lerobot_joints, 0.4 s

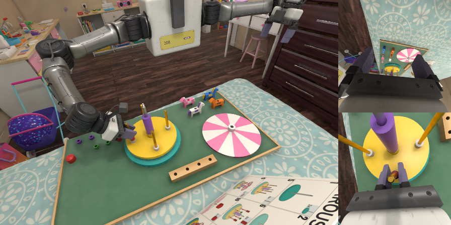R joints 93 67 -111 86 137 -65 91, 517 -388 112, 0 66 -75, 100 0 0, 19. L joints 87 70 -66 118 108 -98 -36, 419 321 290, 1 -24 -97, 100 4 0, 94. Torso joints 170. Base. Camera 926 -345 542, -70 20 -68, 36 93 -9
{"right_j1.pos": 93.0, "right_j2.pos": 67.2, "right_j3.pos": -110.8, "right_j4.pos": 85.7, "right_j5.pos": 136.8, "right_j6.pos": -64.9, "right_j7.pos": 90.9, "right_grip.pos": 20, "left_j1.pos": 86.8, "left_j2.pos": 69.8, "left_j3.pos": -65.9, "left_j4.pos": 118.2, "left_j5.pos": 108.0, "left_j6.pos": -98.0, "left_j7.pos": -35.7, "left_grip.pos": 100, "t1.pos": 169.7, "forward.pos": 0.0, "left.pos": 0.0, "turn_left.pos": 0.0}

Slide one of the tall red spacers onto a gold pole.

{"right_j1.pos": 92.7, "right_j2.pos": 67.1, "right_j3.pos": -110.8, "right_j4.pos": 85.6, "right_j5.pos": 136.9, "right_j6.pos": -64.7, "right_j7.pos": 90.7, "right_grip.pos": 36, "left_j1.pos": 86.9, "left_j2.pos": 69.9, "left_j3.pos": -65.9, "left_j4.pos": 118.2, "left_j5.pos": 108.1, "left_j6.pos": -98.1, "left_j7.pos": -35.7, "left_grip.pos": 100, "t1.pos": 169.6, "forward.pos": 0.0, "left.pos": 0.0, "turn_left.pos": 0.0}
